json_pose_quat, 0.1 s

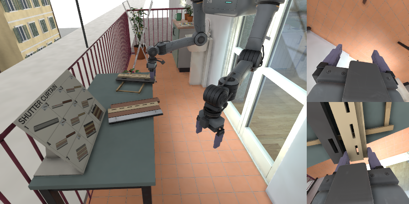R 307 -375 32, 0 0 -100, -67 -74 0, 55. L 479 401 90, 0 0 -100, 0 -100 0, 94. Base. Camera 946 777 639, -41 -74 -54, -87 50 -3
{"right": {"position": [0.307, -0.375, 0.032], "rotation": [0.000, 0.933, -0.361, -0.002], "gripper": 0.055}, "left": {"position": [0.479, 0.401, 0.090], "rotation": [0.000, -1.000, 0.000, 0.000], "gripper": 0.094}, "base": [0.000, 0.000, 0.000]}

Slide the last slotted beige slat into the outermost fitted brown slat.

{"right": {"position": [0.305, -0.372, 0.053], "rotation": [0.001, 0.933, -0.361, -0.001], "gripper": 0.045}, "left": {"position": [0.480, 0.401, 0.090]}}
